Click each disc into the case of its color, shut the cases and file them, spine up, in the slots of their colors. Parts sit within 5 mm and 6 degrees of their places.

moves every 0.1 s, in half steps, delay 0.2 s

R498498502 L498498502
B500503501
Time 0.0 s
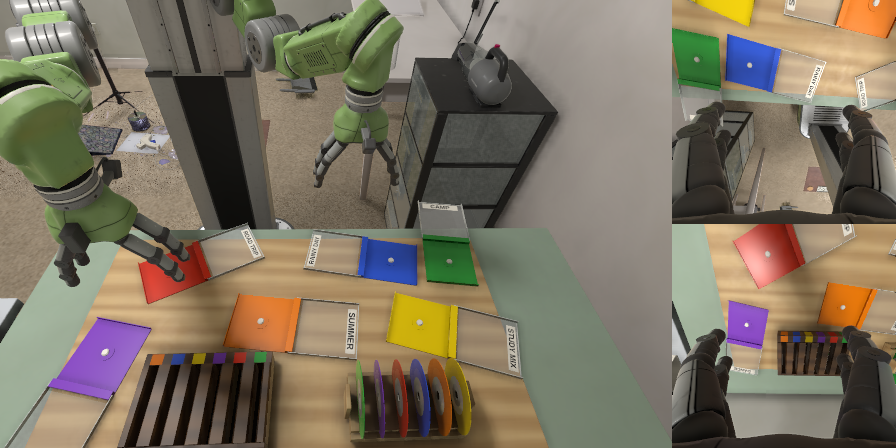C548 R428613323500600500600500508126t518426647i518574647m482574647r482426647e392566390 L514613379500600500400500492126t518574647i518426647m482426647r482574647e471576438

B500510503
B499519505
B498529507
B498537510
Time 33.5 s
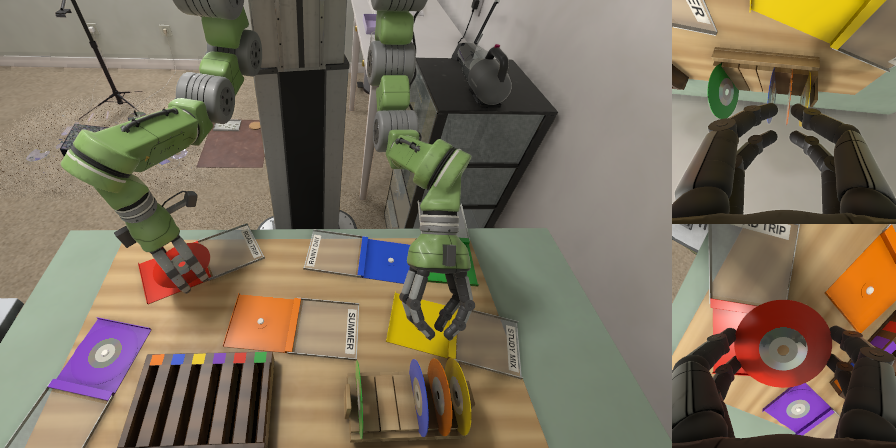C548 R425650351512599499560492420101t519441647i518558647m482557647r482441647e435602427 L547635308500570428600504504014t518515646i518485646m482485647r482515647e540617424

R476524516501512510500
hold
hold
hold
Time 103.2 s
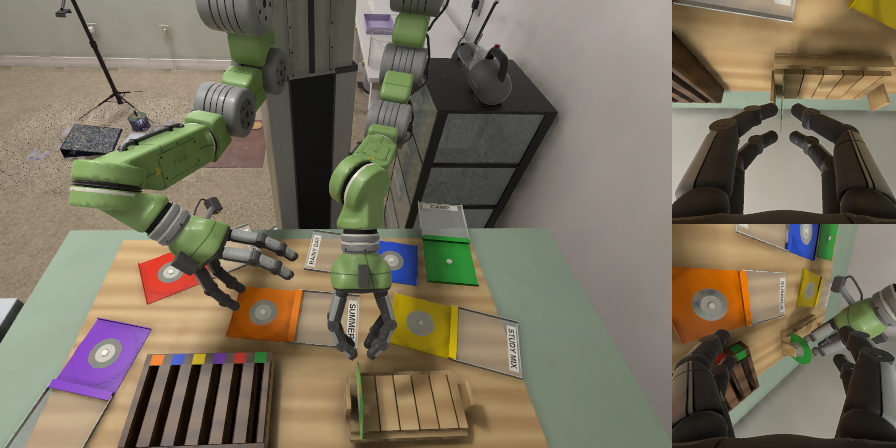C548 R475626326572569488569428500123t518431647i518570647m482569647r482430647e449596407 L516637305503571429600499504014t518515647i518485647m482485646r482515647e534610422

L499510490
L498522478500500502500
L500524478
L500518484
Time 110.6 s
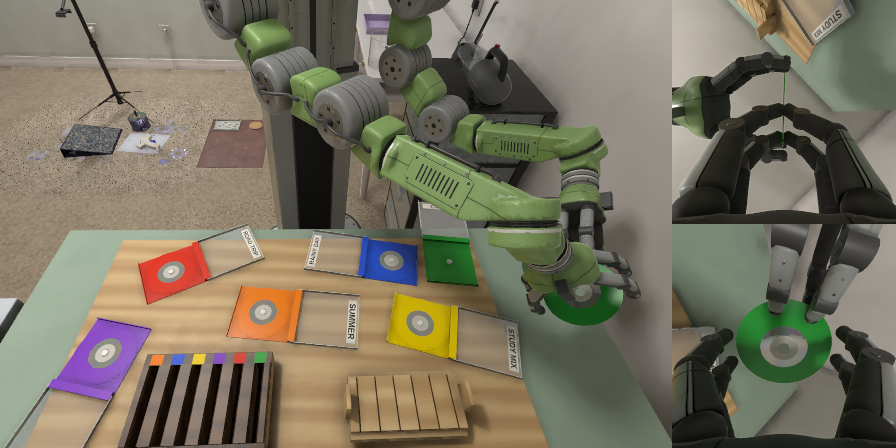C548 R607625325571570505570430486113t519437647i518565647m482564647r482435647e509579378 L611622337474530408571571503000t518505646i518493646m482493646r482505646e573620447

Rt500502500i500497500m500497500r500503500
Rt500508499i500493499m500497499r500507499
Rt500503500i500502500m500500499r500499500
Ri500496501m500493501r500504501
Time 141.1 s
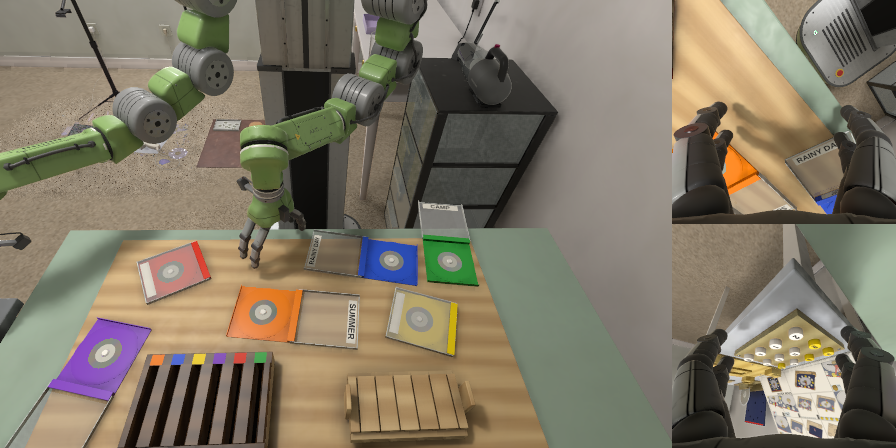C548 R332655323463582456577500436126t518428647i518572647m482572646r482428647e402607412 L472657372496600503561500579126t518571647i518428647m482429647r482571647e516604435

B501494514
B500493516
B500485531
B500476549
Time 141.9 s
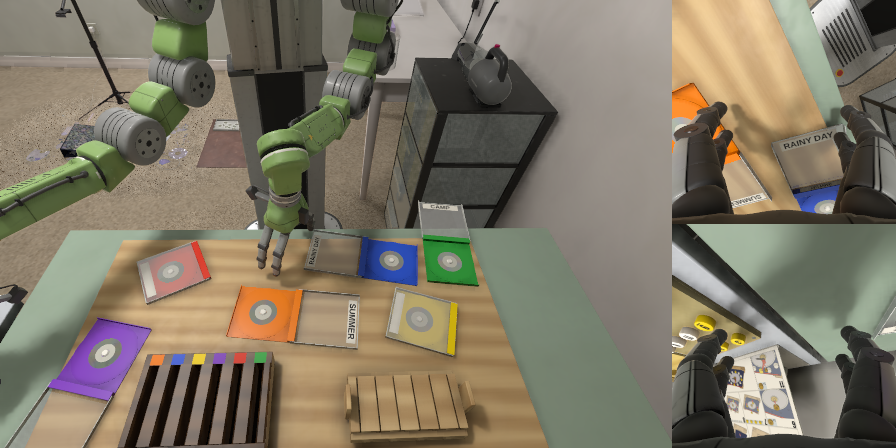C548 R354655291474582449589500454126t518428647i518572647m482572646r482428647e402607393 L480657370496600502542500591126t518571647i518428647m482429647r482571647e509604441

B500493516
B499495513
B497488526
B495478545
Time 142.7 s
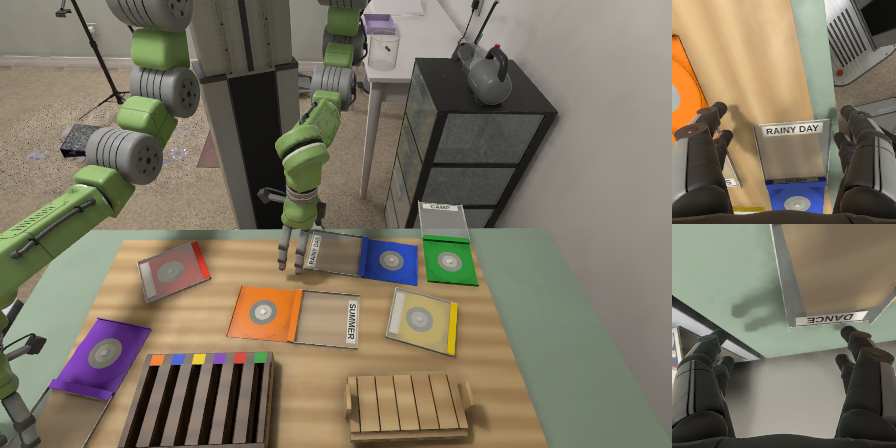C548 R382655268486582445597500475126t518428647i518572647m482572646r482428647e406607379 L487657373495600501521500598126t518571647i518428647m482429647r482571647e500604448

B498492519
hold
hold
hold
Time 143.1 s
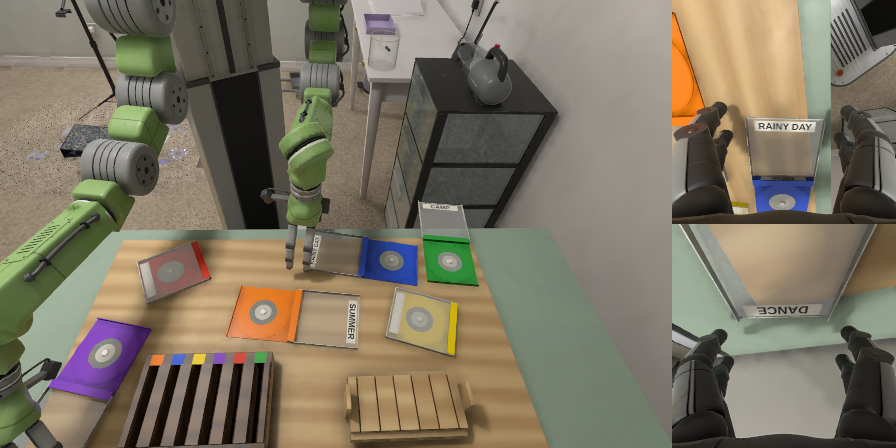C548 R393655262490582444598500482126t518428647i518572647m482572646r482428647e408607375 L489657374495600501514500599126t518571647i518428647m482429647r482571647e496604451

hold
hold
hold
hold
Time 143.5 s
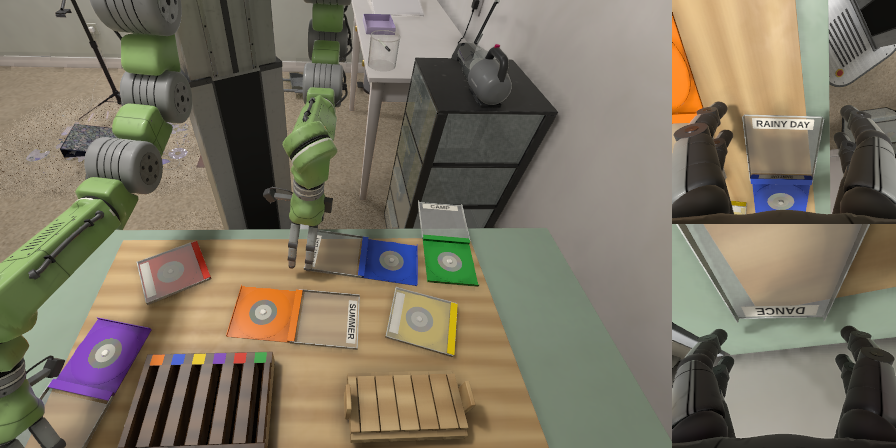C548 R392655263490582444598500482126t518428647i518572647m482572646r482428647e408607375 L489657374495600501514500599126t518571647i518428647m482429647r482571647e496604451

hold
hold
R498512502 L498514504
R496528500 L493528505
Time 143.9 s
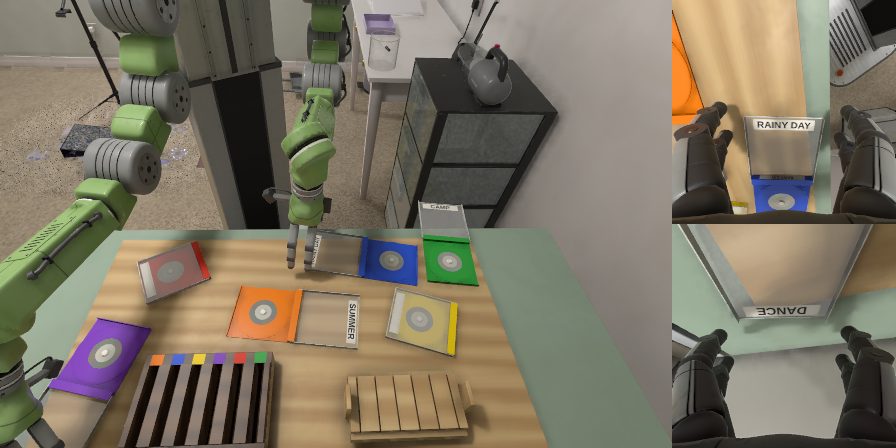C548 R393655263489582444598500482126t518428647i518572647m482572646r482428647e408607375 L490657375495600501514500599126t518571647i518428647m482429647r482571647e496604451

R496532500 L493530505
R500522500498500500500 L498524504
R502512502 L502516502
R502506504t500503500i500497500m500496500r500502500 L502508502t500497500i500503500m500503500r500498500
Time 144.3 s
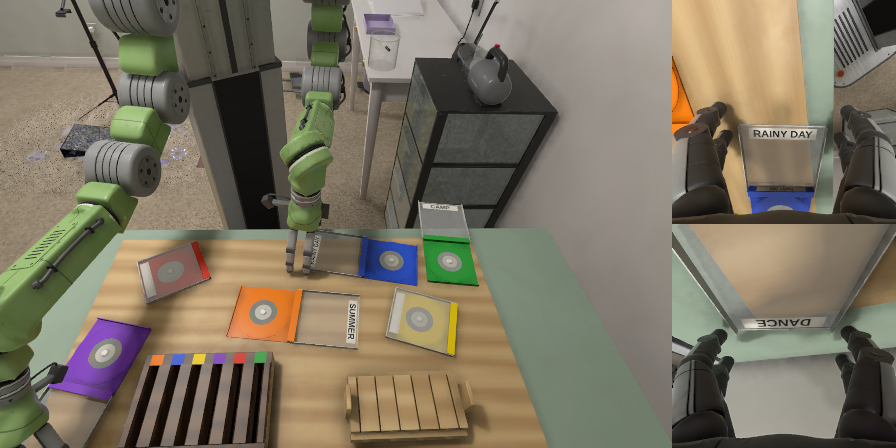C548 R392661262490582444598500482126t518428647i518572647m482572646r482428647e408609374 L488663375495600501514500599126t518571647i518428647m482429647r482571647e496606451

Rt500505500i500495500m500494500r500505500 L500502502t500494500i500505500m500505500r500495500
R500500502i500495500 L500504502i500505500m500505500
Rt500503500i500495500m500495500r500504500 Lt500497500i500505500m500506501r500496500
Rt500502500i500495500m500496500r500504500 L502502504t500498500i500505500m500507501r500496500
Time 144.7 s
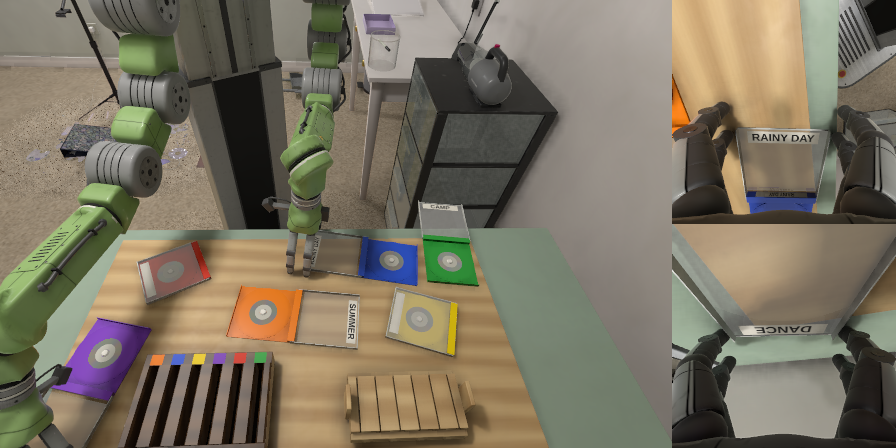C548 R392662262490582443598500482118t518433647i518567647m482566646r482433647e408609374 L488664375495600500514500599117t518566647i518433647m482430646r482567647e496607451

Rt500502500r500504500 Lt500498500m500507501r500496500
Rt500500501i500498501m500497501r500501501 Lt500498500m500507501
R502494504t500503501i500495501m500494501r500503501 L500496504t500500501i500503501m500506502r500498501
R502488502m500495501 L500488504500500498500t500499501i500506501m500509503r500495501
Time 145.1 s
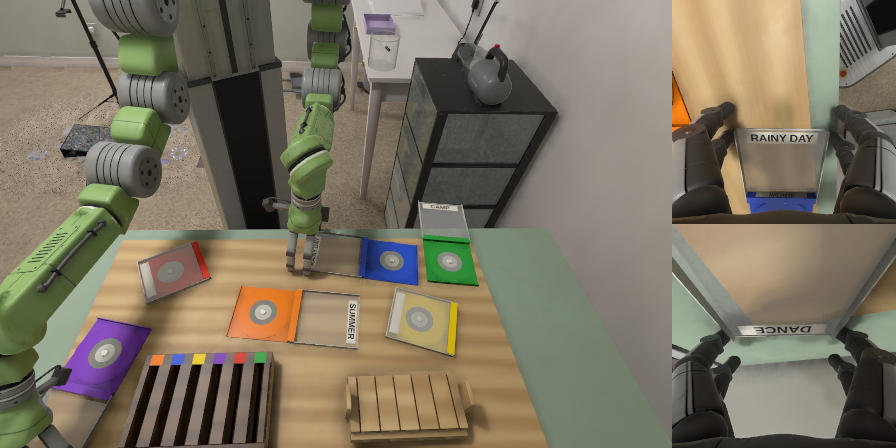C548 R392662262490582444598500482115t518434647i518564647m482562647r482437647e408609374 L489664375495600500514501599111t518563647i518437647m482432645r482563647e496607452

R500480502502500498500t500505501i500494501m500495501r500505501 L500478504500500496500
R500470502504500498500i500493501m500496500r500504500 L502466502499500492500t500498500i500505501m500508502r500493501
R501458506506500499500 L508454503499500488500
R503450510508500499500 L514442501497500486500t500499500
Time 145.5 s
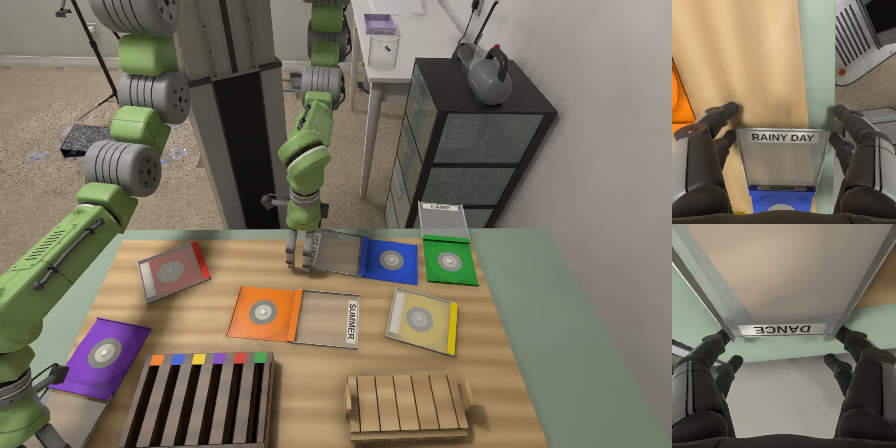C548 R392659262490583445598500482113t518434647i518563647m482556648r482441648e408607374 L489660375498600500514500599104t518562648i518442648m482435647r482563647e495605452

R504444519510500499500t500505500 L524434498498500484500e497484490
R503440526510500499500e500482496 L537432496498500482500e497488486
R507442535508500499500t500503500i500495501m500502500r500498500e501482508 L551436495498500482500e499494488
R508446541508500499500i500496501m500503500 L563444494498500482500
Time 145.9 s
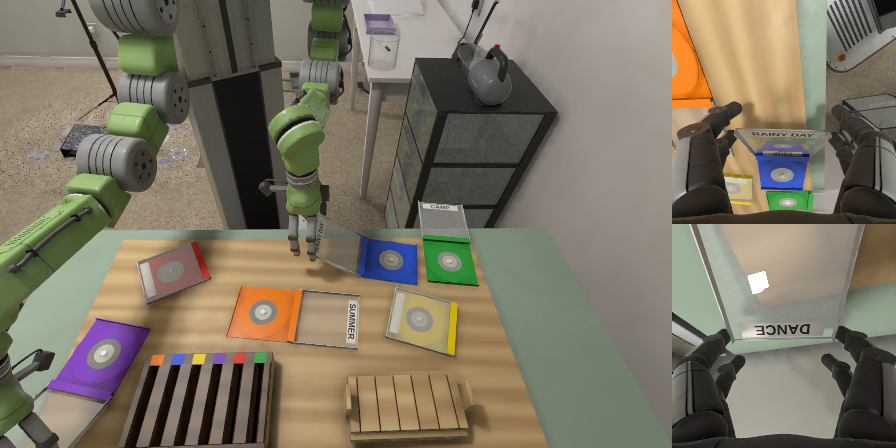C548 R393648266491586450598500482113t518434647i518563647m482554647r482443648e408603373 L494647374510599498515501599101t518561648i518444648m482435647r482563647e495601450

R509452547508500499500t500502501m500503500r500497500 L571454493498500482500
R509458551506500499500i500497501m500503500 L577466492500500484500
R509466553506500499500r500498499 L583476490501500494500
R508472557506500499500t500504501i500495501m500499500r500501500 L587488491501500506500
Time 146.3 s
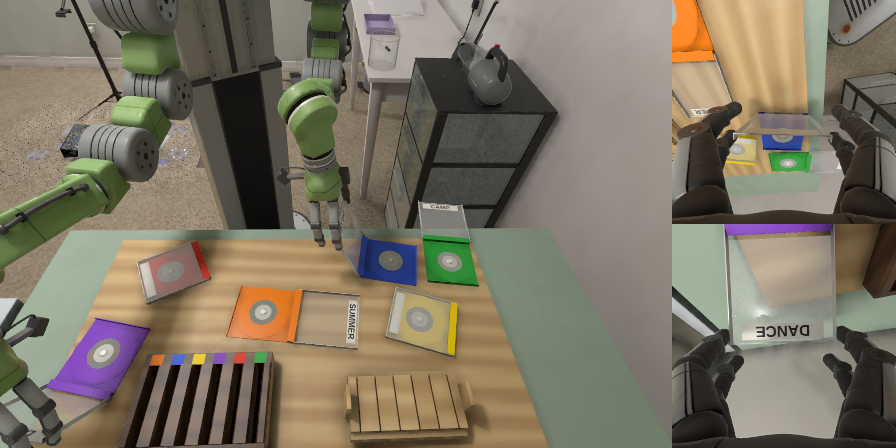C548 R394639273491588454598500482114t518434646i518564647m482557648r482440648e408601376 L507638372521598497515500599101t518561648i518444648m482435647r482563647e496600448

R510480559506500499500t500505501i500493501m500497500r500503500 L589502491501500514500
R512486563508500499500t500506501i500491501m500495500r500504500 L587514491500500518500
R512494563 L579524490502500522500
R512500563506500499500i500492501m500499500 L571534491504498522500
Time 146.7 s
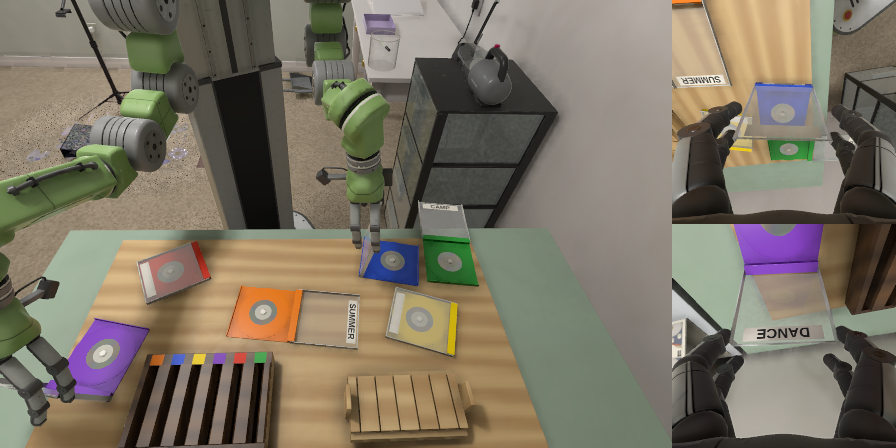C548 R396633287492590458598500482113t518435647i518563647m482555648r482442648e410602386 L528637369513599498515500599101t518561648i518444648m482435647r482564647e505598443

R510508563506500499500t500504501i500493501m500501500r500499500 L561544494502498524500
R510516561506500499500i500494501m500502500r500498500 L549548495502498524500
R510524559506500499500t500503500m500503500 L536550498502498522500m500507501
R510530557506500499500i500495501r500498499 L526548501502498518500
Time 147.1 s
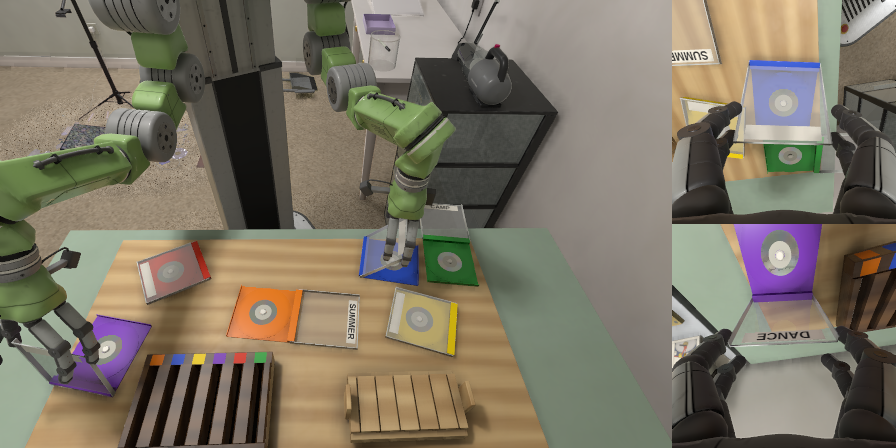C548 R399635300493592461598500482113t518434647i518564646m482554648r482443648e411604396 L541646367495600501513500599101t518561648i518444648m482435647r482564647e515598437

R509538553508500499500 L516544500500498516500
R507542547508500499500r500498500 L510536501501500514500t500501499i500494498m500503500r500498500
R506546539508500499500m500501499 L506526501499500510500m500504500
R505550535508500499500t500503501i500496501r500499500 L502516500499500506500m500505500r500497500
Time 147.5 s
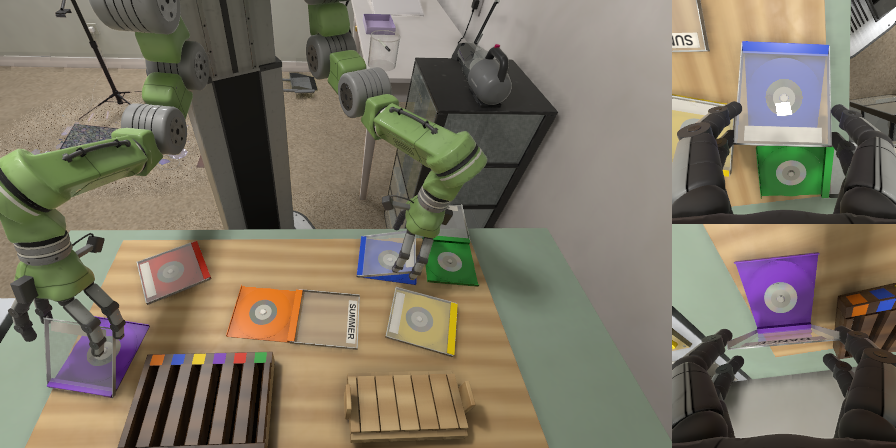C548 R401642311494594465598500482113t518434646i518564646m482556648r482441647e412608406 L545655367482598503513500599102t518561647i518443648m482435646r482564647e521599434

R503546526508500499500 L500508502
R502544520506500499500 Li500499500m500505501r500495501
R503540514506500499500 Lm500506501
R501532510 Lr500494501
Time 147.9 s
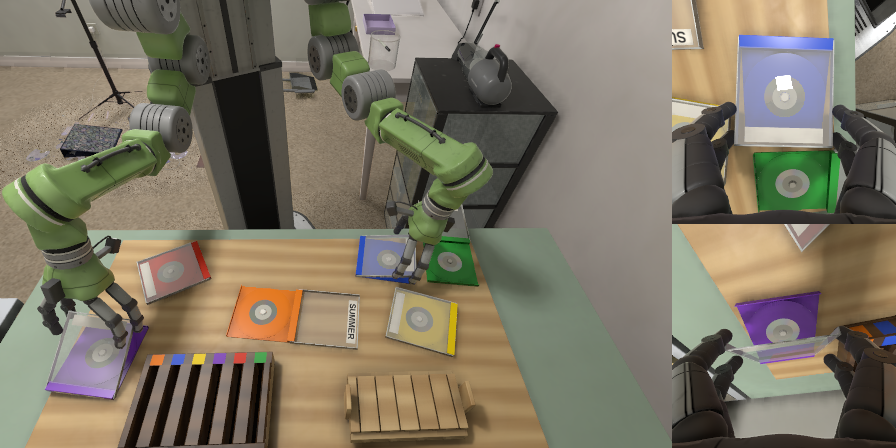C548 R402652317495595471598500482113t518434646i518564646m482557647r482439647e413610410 L545658367479598503513500599108t518562647i518438646m482436646r482565646e522600433

R501518506502500500500
L500498502m500507502r500493501
hold
Lr500492502
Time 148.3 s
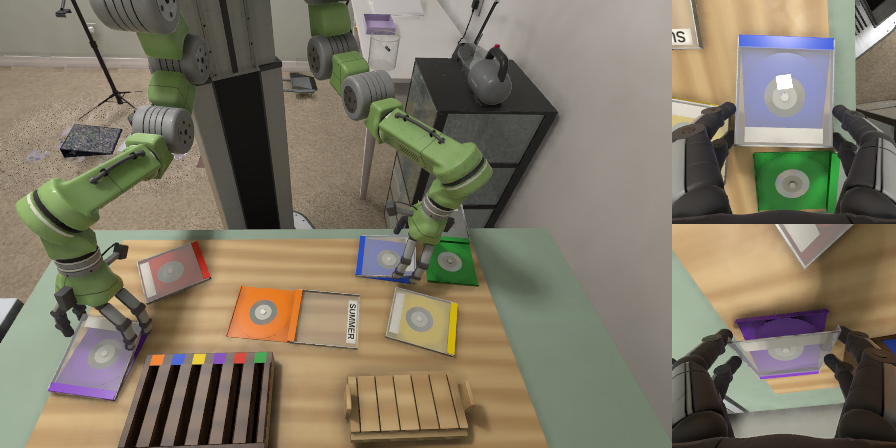C548 R402657318495596473598500482114t518435646i518564646m482557647r482438647e413612411 L545658367479598503513500599108t518562647i518438646m482436646r482565646e522600433

Rt500502500i500496500r500501500 Lt500503500i500497500m500505502r500495502
Rt500501500i500499500r500501500 Lt500508500i500492500m500499502r500501502
R500500502t500499500i500501500r500499500 L500500502m500498502r500501502
Rt500499500m500502500r500498500 Lm500498502r500502502
Rt500498500i500502500m500503500r500497500 Lm500497500r500503500
Rt500497500i500502500m500504500r500497500 Lm500497499r500503499
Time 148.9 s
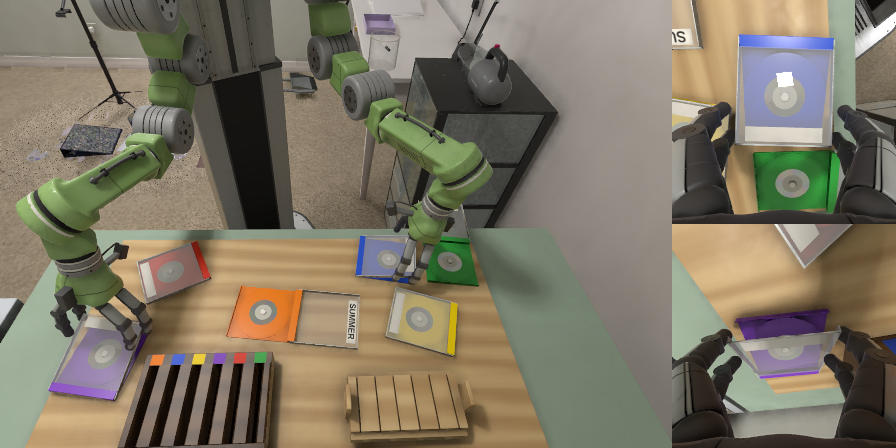C548 R402657318495596473598500482116t518433646i518566646m482557647r482438647e413612411 L545658367479598503513500599124t518570647i518430646m482434648r482566647e522600433

Rt500495500i500505500m500508500r500495500
Rt500497500i500504501m500510500r500495500
Rt500499500i500502501
Rt500501501
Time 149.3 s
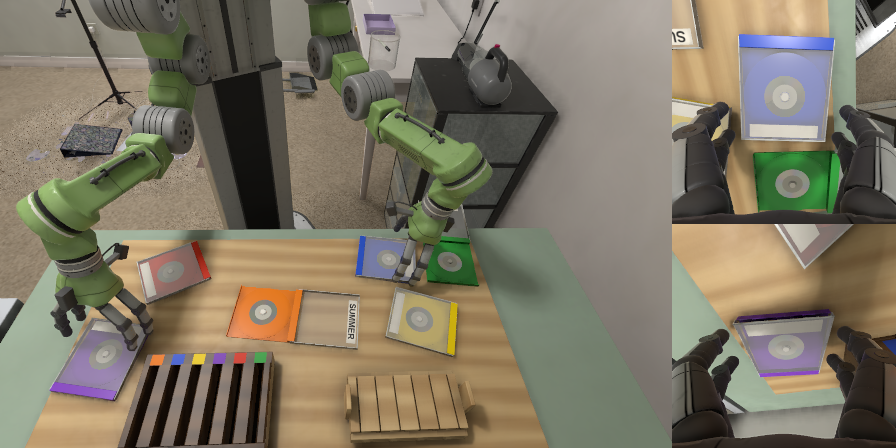C548 R402657318495596473598500482125t518429646i518570646m482564647r482433647e413612411 L545658367479598503513500599125t518570647i518430646m482431647r482569647e522600433

Ri500499500
hold
R500500502t500501500 L500500502
hold
Rt500502500i500497500m500497500r500503500 L500500502t500496500i500503500m500502499r500498500
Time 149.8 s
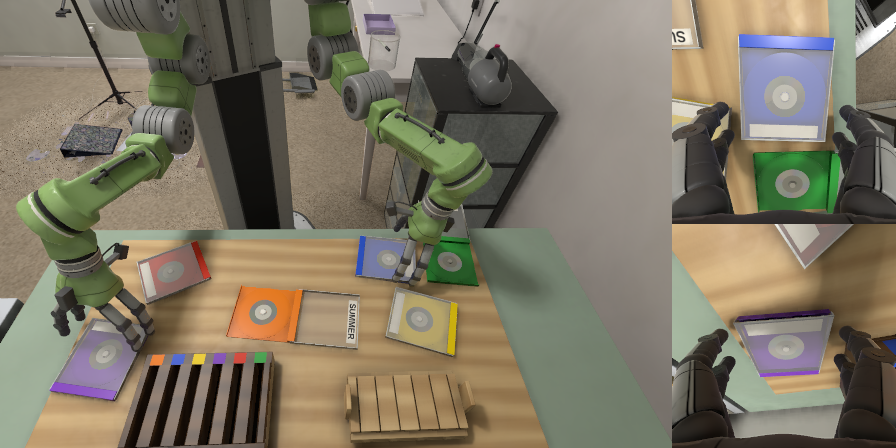C548 R402657318495596473598500482124t518430647i518570646m482570647r482430646e413612411 L545658367479598503513500599125t518570647i518430646m482430647r482570647e522600433

R500500502502498500500t500508500i500491500m500492500r500509500 L500500502498500498500t500490500i500509500m500507499r500492500
R500500500t500511500i500488500m500488500r500512500 Lt500488500i500512500m500511500r500489500
R498500500504496498500t500510500i500488500m500489500r500512500 L498498502500500496500t500491500i500512500m500512500r500489500
R498500500504494498500t500507500i500489500m500489500r500511500 L498498502500500496500t500494500i500511500m500512500r500489500
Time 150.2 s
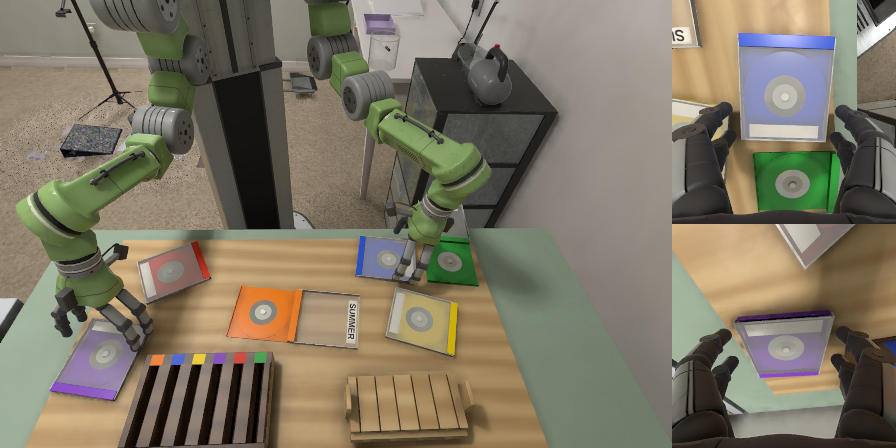C548 R402658318495596474599500483108t518438647i518561647m482562647r482439647e413612410 L545658367480598502513500599107t518561647i518438647m482437647r482562647e521600434

R498498500504496498500t500505500i500495500m500496500r500505500 L498500504498500496500t500496500i500505500m500505500r500496500
R500500500504496500500t500505500i500496500m500496500r500504500 L498500504498500496500t500495500i500504500m500505500r500496500
R500500500504496500500t500498500i500497500r500503500 L498500504498500496500t500504500i500503500
R500498500504496498500t500500501i500489500m500490500r500510500 L498498502498500496500t500500501i500511500m500511500r500490500
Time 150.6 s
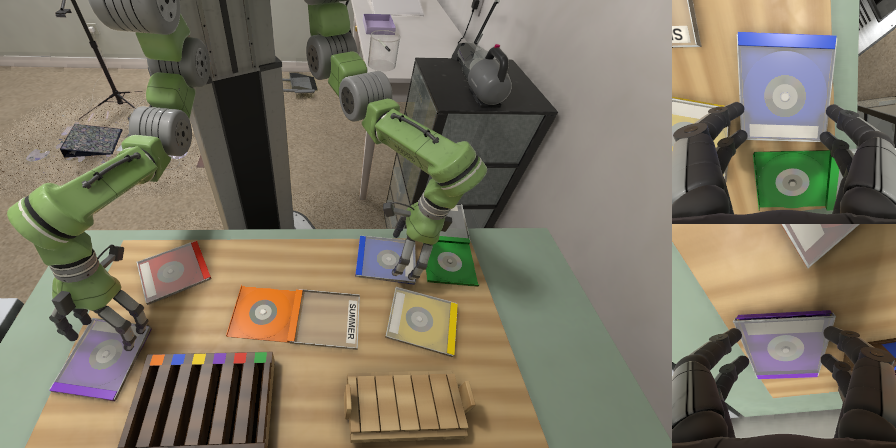C548 R402658318497597477599500486090t518446647i518552647m482553647r482448647e412611408 L545658367483599502513500599090t518554647i518447647m482447647r482554647e520601435

R500498500504496498500t500502499i500499500m500498500r500501500 L500500502500500496500t500498500i500501500m500501500r500498500
R500500502t500504499i500498500m500498500r500502500 L500500502500500496500t500495500i500503500m500503500r500497500
R500506502t500503499i500504500m500503500r500496500 L500506502t500496499i500496500m500496500r500503500
R500512502t500502500 L500512502
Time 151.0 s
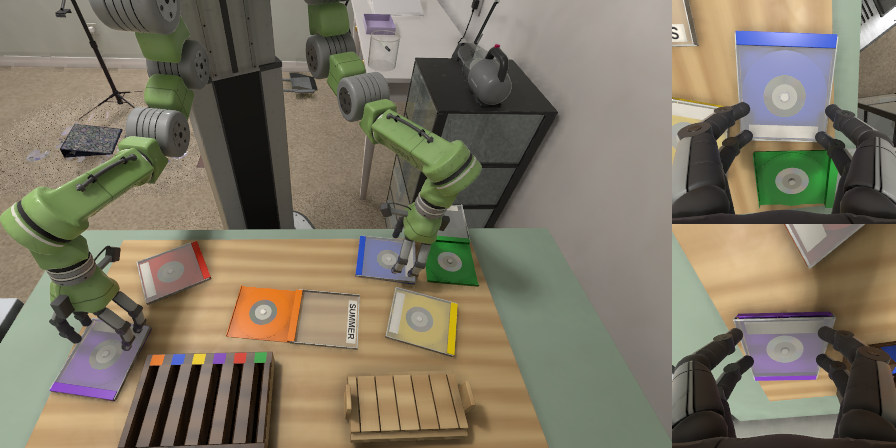C548 R402658317498598479599500489084t518447647i518547647m482548647r482453647e412610406 L545658367486599502513500599084t518553647i518453647m482453647r482548647e519602435

R500516502i500503500 L500516502
R500522502i500503500 L500522504
R500526502 L500528504r500502500
R502530502i500503501 L500530502m500499500
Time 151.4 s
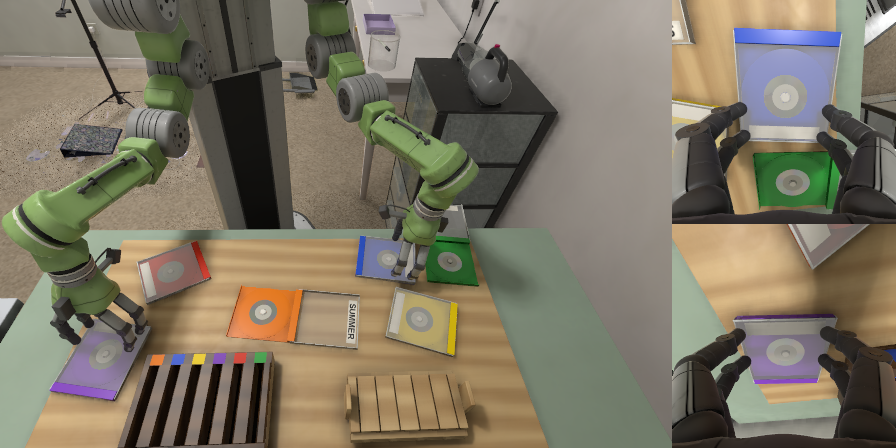C548 R401660317498598479599499489083t518450647i518549646m482550647r482450647e412611406 L545660367487599501513500599084t518550646i518450647m482450647r482549647e519603435

hold
R504528502 L500526504r500502501
R504512502t500498501 L500510502
R504492498t500496501i500504502m500502500r500497500 L500490504t500502500i500498500m500497501r500504502
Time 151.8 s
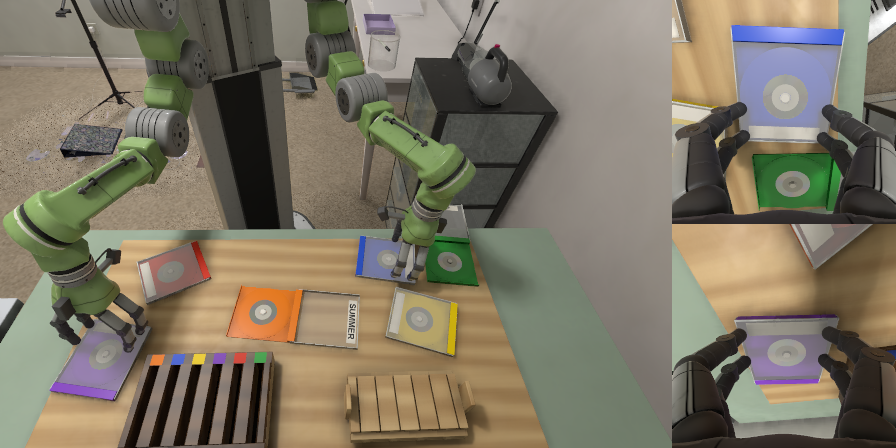C548 R401660317498598479599499489084t518451646i518550646m482550647r482450647e412611405 L545661367488599501512501599084t518550646i518450647m482450646r482549645e519603435

R500472476t500490500i500512501m500508500r500492500 L491470505t500508500i500492500m500490500r500511501
R494456455i500511500r500492500 L485454505t500508500i500492500m500490500
R493464467t500495500i500504500 L487464505m500494500r500505500
Ri500499500 Lm500499500r500501500
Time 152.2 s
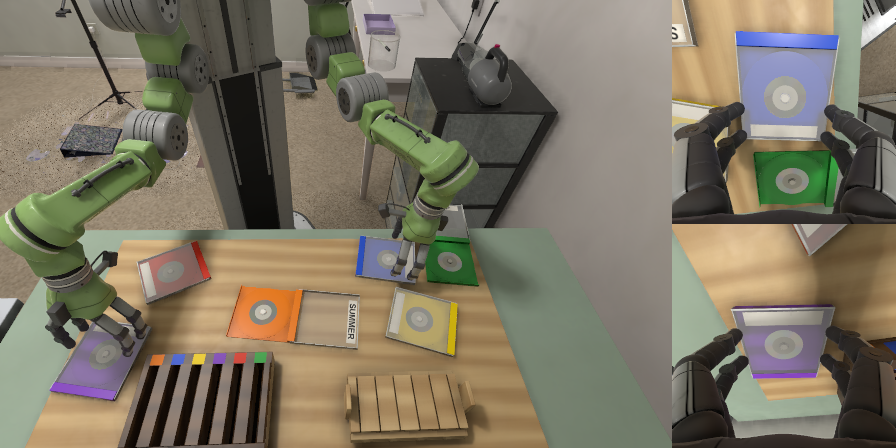C548 R401656312498598480599500489101t518442647i518559647m482556647r482444647e411608400 L544656367487599501512500599096t518556646i518444647m482442647r482558647e518601436

Rt500501500 L500498504r500499500
R502498502
hold
hold
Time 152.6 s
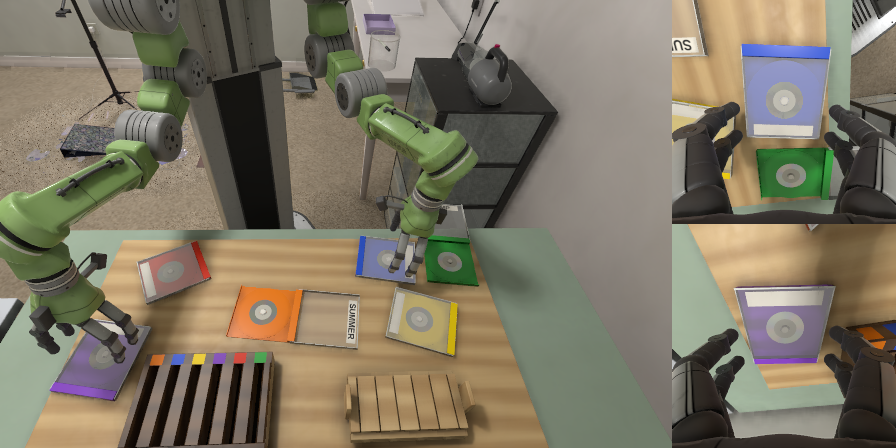C548 R401654311498598479599500489101t518442647i518559647m482558647r482442647e411607399 L543654367487599501513500599100t518558646i518442647m482441647r482559647e518600436

R520474504505516494500t500494500i500506500m500507500r500494500 L514486523498524498500t500506500i500494500m500495500r500505500
R545452509509534489500t500488500i500511500m500512500r500488500 L529476547494550497500t500511500i500488500m500489500r500511500
R577458512509544487500t500488500i500511500m500512500r500488500 L547478573492566497500t500512500i500488500m500489500r500512500
R603480514509546487500e525486492 L559486590494574495500m500493500
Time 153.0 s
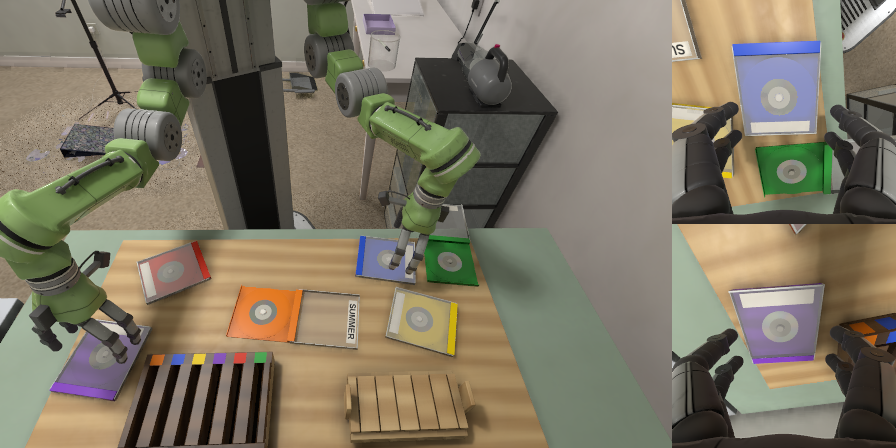C548 R405649311499598483597497477113t518435647i518565647m482564647r482436647e412604397 L546652372488599502530502595112t518564647i518436647m482436647r482564647e518600439

R615494514507544491500e531498493 L566494599496576496500e503520553
R617500512505542490500e531500495 L568502601496576496500e503512553
R615504512503540490500e533502493 L568506603499576494500e501508552
R613504511503538490500e533502491 L566512603501576494500e499512546
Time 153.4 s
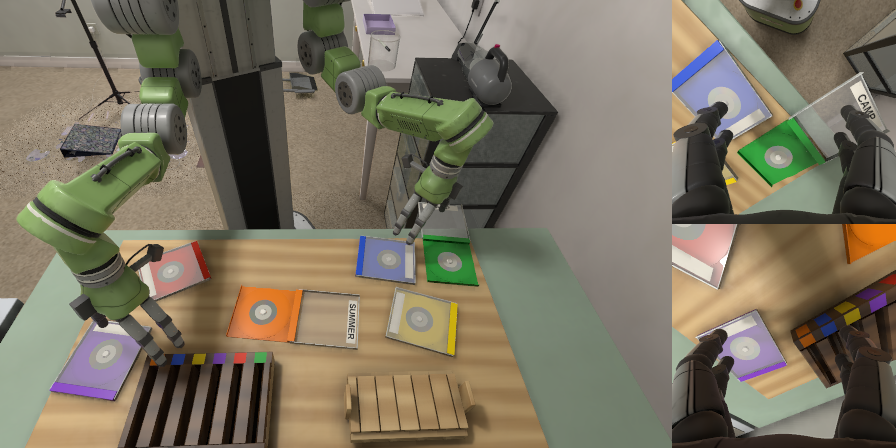C548 R429647314502599487584492447126t518428647i518571647m482572647r482428647e418602396 L559650392492600502576504565126t518572646i518429647m482429647r482572647e519604450

R613504511503536492500 L564516601500576496500e502518540
R613502511503536492500 L561522593500576496500
R615502512505536490500 L547528571502564496500
R613502511505536490500 L530528545502548496500
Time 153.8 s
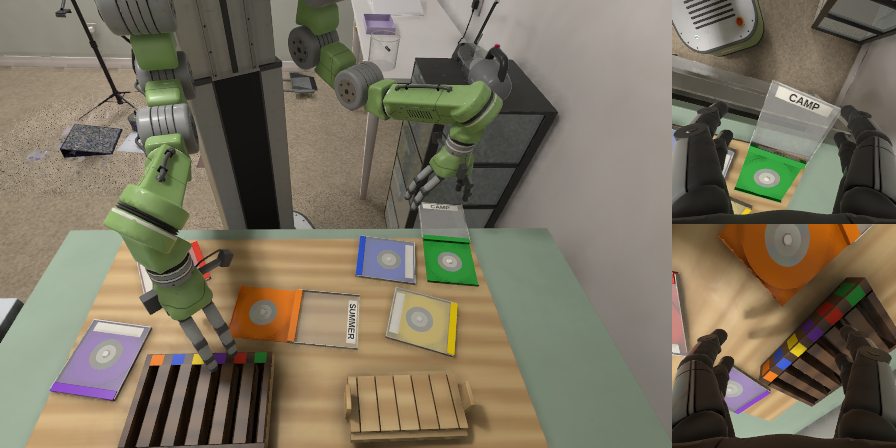C548 R453648316503599489566489425126t518428647i518571647m482571647r482428647e426601394 L573653412497600504599502515126t518572646i518429647m482429647r482572647e519609460

R611502511505536492500 L514516522502526498500
R613500511505536492500
R613500513505536490500 L498500500500500498500
R611500517505536492500
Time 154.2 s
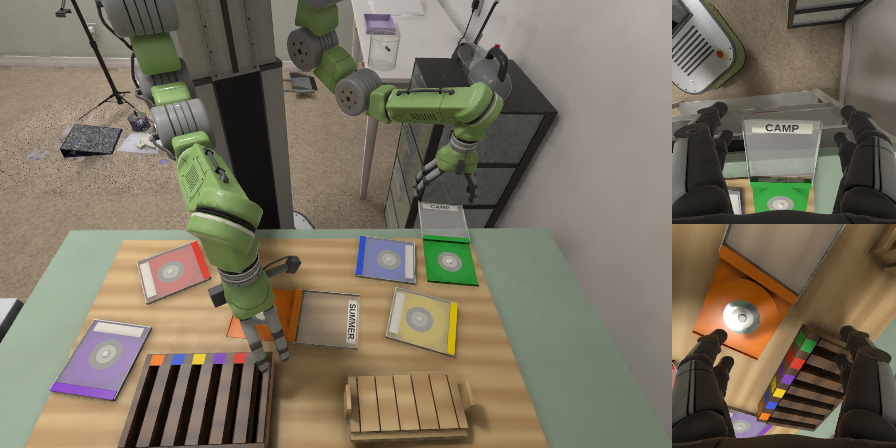C548 R475648318505599491546490412126t518428647i518571647m482571647r482428647e433597391 L578657418499600505600501492126t518572646i518429647m482429647r482572647e519613462

R611502519507536493500 L498498502
R610506523507536495500
R608516529508538497500
R599526534508536499500
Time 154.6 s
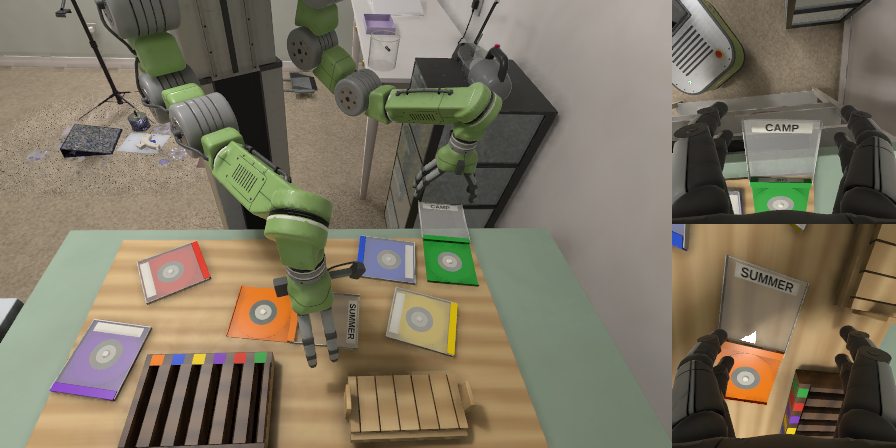C548 R503650322507600495517494402126t518428647i518571647m482571647r482428647e449590385 L578657418500600505600500492126t518572646i518429647m482429647r482572647e519613462

R575532534508530501500
R549532529506522503500
R522520518
hold
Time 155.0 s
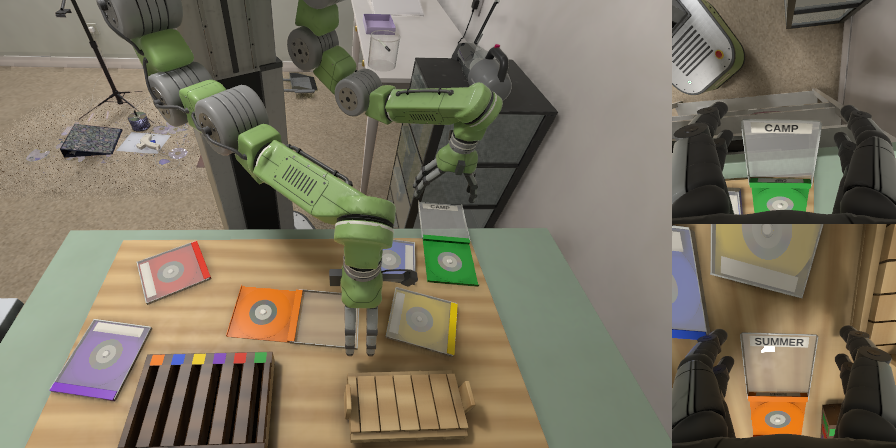C548 R520656329505600499495500400126t518428647i518571647m482571647r482428647e461586382 L578657418500600505600500492126t518572646i518429647m482429647r482572647e519613462

R496500502500500498500
hold
hold
hold
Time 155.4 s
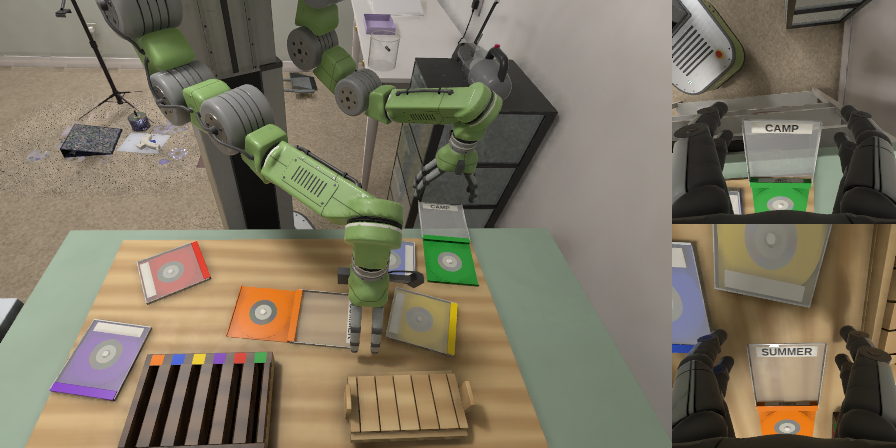C548 R521657330505600500493500400126t518428647i518571647m482571647r482428647e461586383 L578657418500600505600500492126t518572646i518429647m482429647r482572647e519613462

R496498500
R494498499 L496498500
L496498500
hold
R498498500
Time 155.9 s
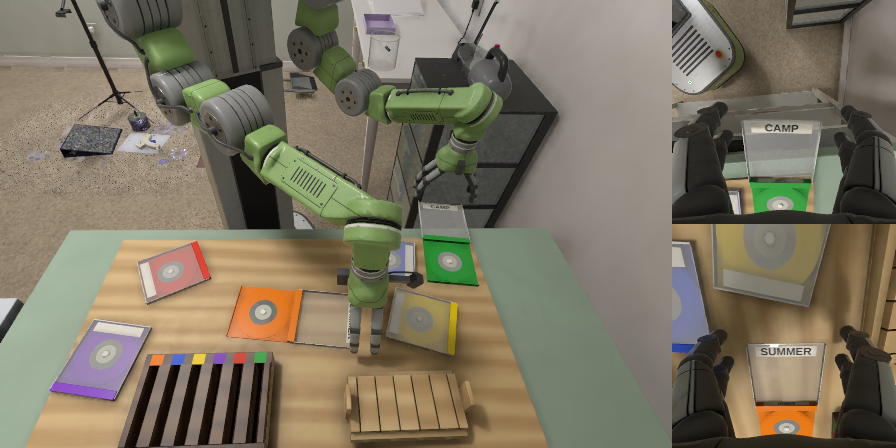C548 R521657330505600500493500400126t518428647i518571647m482571647r482428647e461586382 L577657418500600505600500492126t518572646i518429647m482429647r482572647e519613462

hold
R498506500500502500500 L498506502
R498520498e504520496 L496520502e500502500
R500528496 L496526504
